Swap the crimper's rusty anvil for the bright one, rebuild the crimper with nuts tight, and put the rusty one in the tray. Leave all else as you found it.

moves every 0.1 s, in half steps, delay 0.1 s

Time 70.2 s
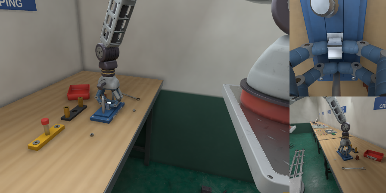C524 R463598443500600500404500526015t518481631i518512631m482507629r482493629e501458405

R504500499t500499500i500501500m500502500r500498500
R504496499t500498500i500501500m500502500r500498500
R499478498t500495499i500505499m500506500r500494500
R492458496500498500500t500493500i500510499m500513501r500488501
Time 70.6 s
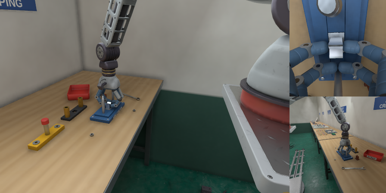C524 R463598443500600500404500527019t518480631i518514631m482509629r482491629e502457405

R477444493t500492500i500515499m500516501r500485501
R461446489t500491501i500513500m500516502r500484502
R438456485t500490505i500511502m500515502r500485502
R420468481t500493505i500508504m500512504r500488504
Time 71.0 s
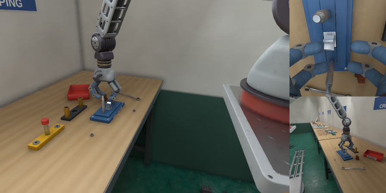C524 R458587441500600500403500526043t518470631i518528630m482525630r482475630e502451402

R400484476t500497503
R394498474
R392514472t500501499m500501501
R400522476
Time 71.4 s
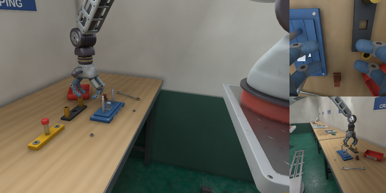C524 R438585436500600500403500526054t518465635i518534634m482534634r482466634e494455396

R427532484
R457536490
R484526495501500502500
hold
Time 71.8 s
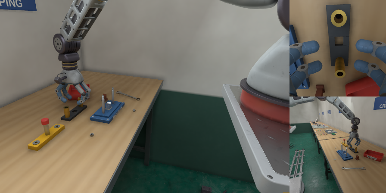C524 R425591433500600499403501526053t518466634i518534634m482535634r482466634e487469392

R500500500
hold
hold
R499526498
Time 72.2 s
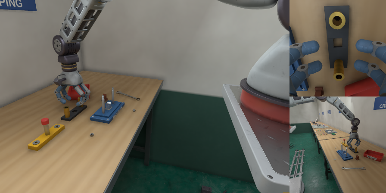C524 R425592433500600500403500526053t518465634i518534634m482535634r482466634e487470392

R499550498
R499564498
R500552500
R500538500
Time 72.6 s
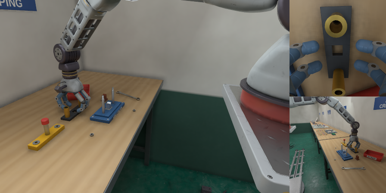C524 R424600433500600500403500526053t518465634i518534634m482535634r482466634e486476393

R500524500
R500510500
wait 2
R502508499t500504497i500497497m500497497r500503497
Rt500508497i500493497m500493497r500507497
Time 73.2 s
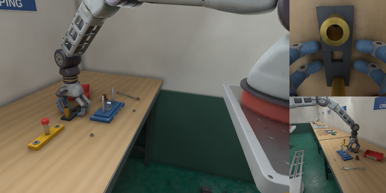C524 R424604433500600500403500526053t518465634i518534634m482534634r482466634e485481393

R502508499t500511497i500490497m500490497r500510497
Rt500501500i500496499m500496499r500504499
Rt500505498i500489496m500489496r500511496
R500502500t500511496i500481492m500481492r500519492
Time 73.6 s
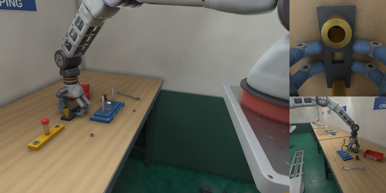C524 R424605433500600500403500526041t518472631i518528631m482528631r482472631e485481393

R500492500t500514495i500479491m500479491r500521491
R503478500
R507454502
R512434503
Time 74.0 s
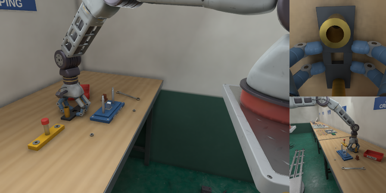C524 R425604432500600500403500526038t518472631i518526630m482527630r482473630e485480393

R524416504
R538416506
R556420510
R570432512
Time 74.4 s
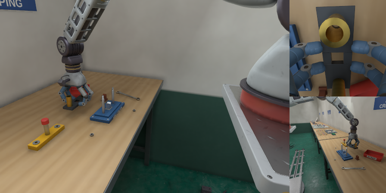C524 R429590433499600500403499526038t518472631i518526630m482527630r482473631e488465393

R585442512
R597450514
R603460516
R598470515
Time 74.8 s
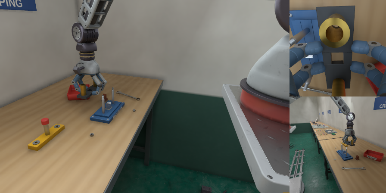C524 R446579436499600500403499526038t518472631i518526630m482526630r482473631e497447395

R574490511
R548506506i500482492m500482492
R522510503
hold
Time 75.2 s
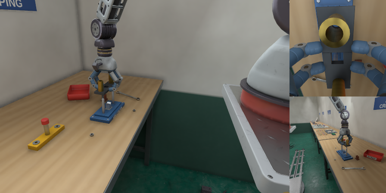C524 R461576438499600500403499526038t518472632i518526630m482526630r482473631e505439398

hold
hold
R499504498
R499514498
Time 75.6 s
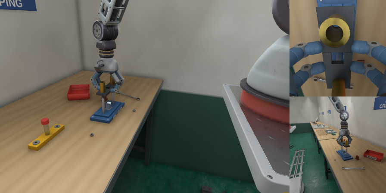C524 R462577438500600500403500526038t518472632i518526630m482527630r482473631e505440399

R499522498
R500524500
R498526501
R500530500
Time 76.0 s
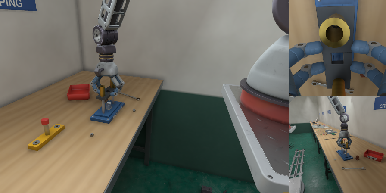C524 R462582438500600500403500526038t518472632i518526630m482527630r482473631e504443400

R500532500
R500532500
R500530500
R502526499
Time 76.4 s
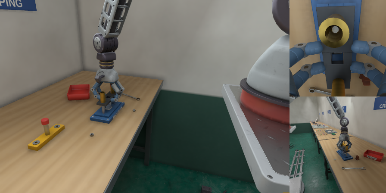C524 R462589438500600500403500526038t518472632i518526630m482527630r482473631e502448401

R502520499
R502514499
R500506500
hold
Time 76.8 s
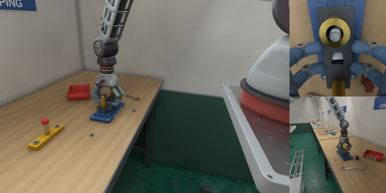C524 R462594438500600500403500526038t518472631i518526630m482527630r482473631e501452402

hold
hold
R500504500
R500514500
R500520500t501513494i500482493m500482494
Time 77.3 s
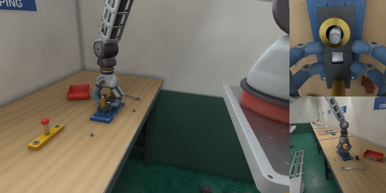C524 R462595438500600500403500526038t518472631i518526630m482527630r482473631e501453402

R500520500
R500516500
R500512500
hold
